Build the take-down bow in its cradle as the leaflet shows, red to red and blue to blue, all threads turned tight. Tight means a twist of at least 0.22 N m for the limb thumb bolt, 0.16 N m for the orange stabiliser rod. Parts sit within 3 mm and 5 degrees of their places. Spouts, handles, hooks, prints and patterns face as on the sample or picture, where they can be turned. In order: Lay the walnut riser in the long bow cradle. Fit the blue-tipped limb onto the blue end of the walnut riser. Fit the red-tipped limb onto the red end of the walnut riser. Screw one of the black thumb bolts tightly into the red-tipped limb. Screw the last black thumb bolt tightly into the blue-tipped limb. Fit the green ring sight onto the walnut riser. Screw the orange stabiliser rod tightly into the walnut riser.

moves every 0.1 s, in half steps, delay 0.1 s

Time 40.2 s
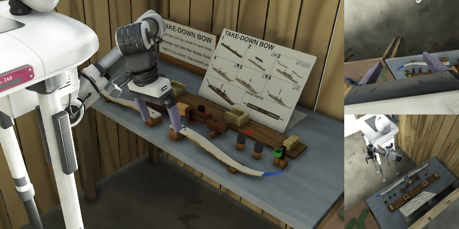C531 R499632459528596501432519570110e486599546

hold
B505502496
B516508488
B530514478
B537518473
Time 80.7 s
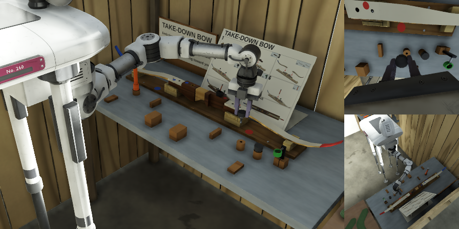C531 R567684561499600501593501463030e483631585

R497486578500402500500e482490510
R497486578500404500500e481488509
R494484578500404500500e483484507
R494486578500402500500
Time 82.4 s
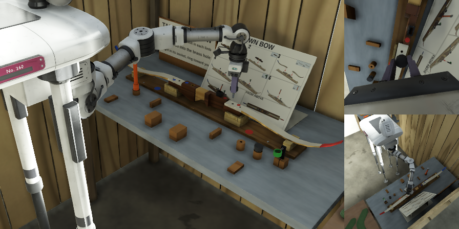C531 R565681598499600500526500597030e476627588

R501528501
R500520500
R500516497
hold
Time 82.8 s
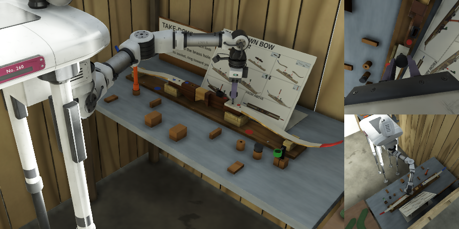C531 R565687599499600500518500598030e476630589

R500504500
hold
hold
R500508500
R500516500
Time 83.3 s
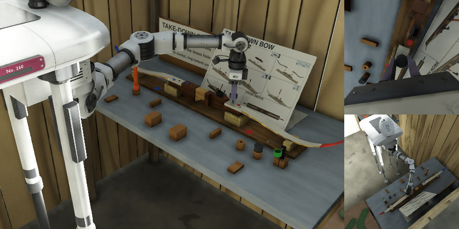C531 R565688598499600500518500598030e476631589

R500522500
R500520500
R500516500
R500510500500504500500
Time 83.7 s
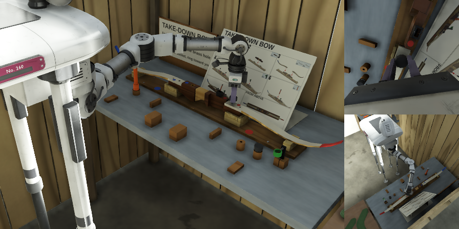C531 R565692598499600500518500598030e476633589

R501506499500530500500e501498499
R501502499500562500500
R500502500500592500500
R500502500499608501500e504504499
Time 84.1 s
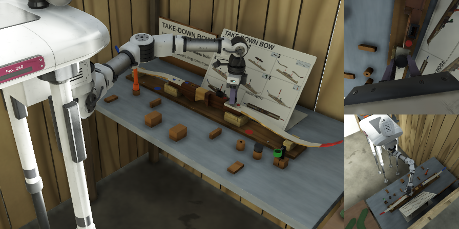C531 R565693598499600501537500593030e476633589

R500502500499616501500
R501502499499618501500
R501502499500620500500e503508500
R501502499501620501500
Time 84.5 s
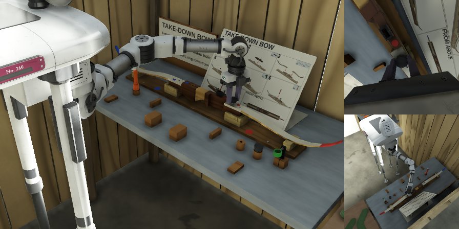C531 R565693598499600500592501540030e476635589

R500502500501620501500e504502499
R500502500500618503500
R500502500500618503500e506504498
R500502500500620503500
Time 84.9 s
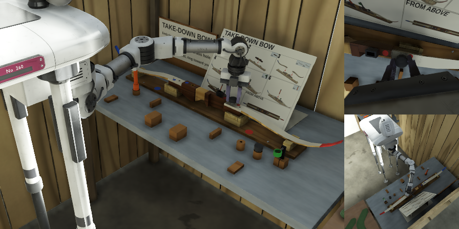C531 R565693598499600500591501459030e476636590

R500502500500620503500e507498496
R500502500501620501500
R501502499501618501500
R501502499501618501500e501502499
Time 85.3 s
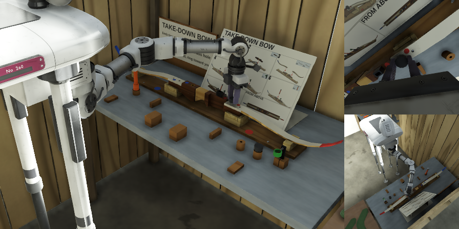C531 R565693598499600500532500405030e476636590

R501502499501620501500
R501502499501620501500e501500499
R501502499501620501500
R501502499501618501500e501500499
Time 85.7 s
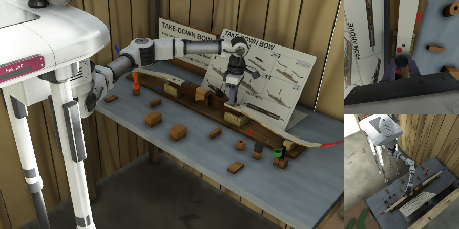C531 R565693598499600501461500408030e476637590

R501502499500618500500
R501502499500620500500e499500501
R501502499499620501500
R501502499499620501500e497502500
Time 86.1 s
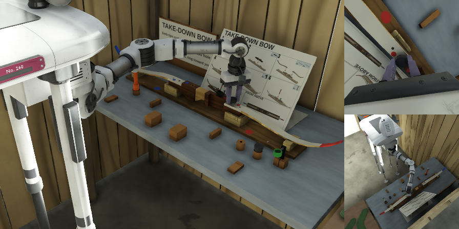C531 R565693598499600502403499476030e476638590

R501502499499618501500
R501502499499618501500e501500499
R501502499499620501500
R501502499499618501500
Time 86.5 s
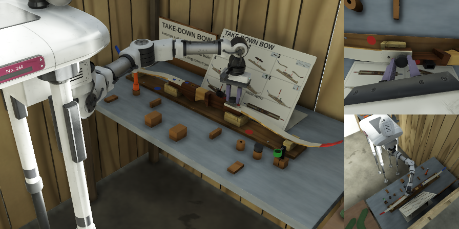C531 R565693599499600501416499555030e476638590

R501502499501604501500e504502499
R501502499501584501500
R501502499501552501500
hold
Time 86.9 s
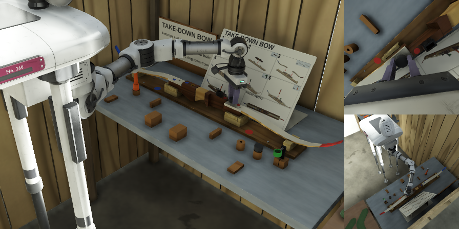C531 R565693598500600501473499596030e476639590

hold
hold
R501502499500494500512
R501502499500484500500
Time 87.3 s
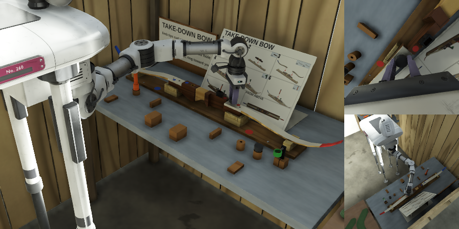C531 R565693598500600501482499598030e476639590

R501502499500460500500e504494499
R501502499500432500500
R501498501500402500500
R499498501500384500500e500496500
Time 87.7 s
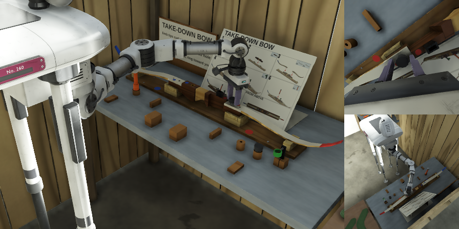C531 R565694598500600501451499587042e476639590

R500500500501376501500
R499500501503374500500e497492500
R500502500501372499500
R499498501501372499500e500492500
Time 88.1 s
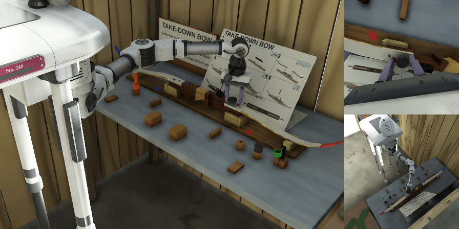C531 R565694598499600502402499520042e476638590

R501500499500372500500
R501498499500372500500
R500500500500372500500e499494499
R499500501501372499500
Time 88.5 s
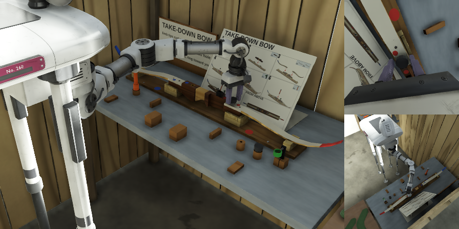C531 R565693598498600501423499436042e477638589

R499500501501372499500
R500500500500374500500e501498499
R500500500500374500500
R500498500500372500500e501492499
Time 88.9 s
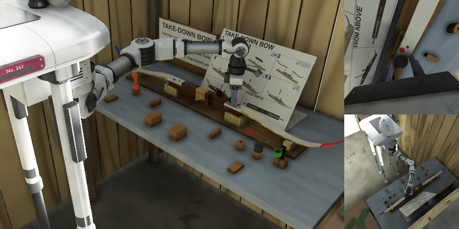C531 R565693598498600501500501400042e477637589

R499500499500372500500
R500500500501372499500e503494500
R500500500501372499500
R500500500500372500500e497492500
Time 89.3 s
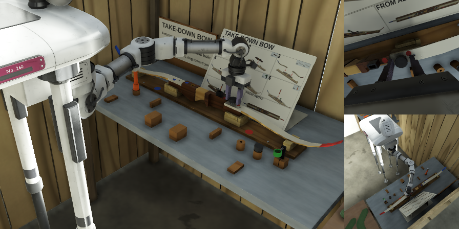C531 R565693598498600501578502437042e477636589

R500500500500374500500
R500500500500374500500
R500500500501372499500e496494501
R500500500501372499500
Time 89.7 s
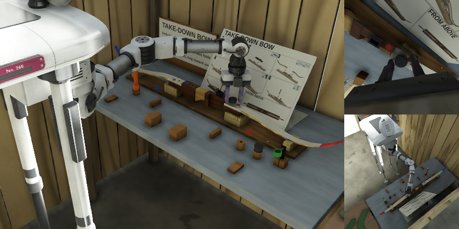C531 R565693598499600500598501520042e477635589

R500498500501372499500e497488500
R500500500500376500500
R501500501500390500500e499494499
R501502499500412500500
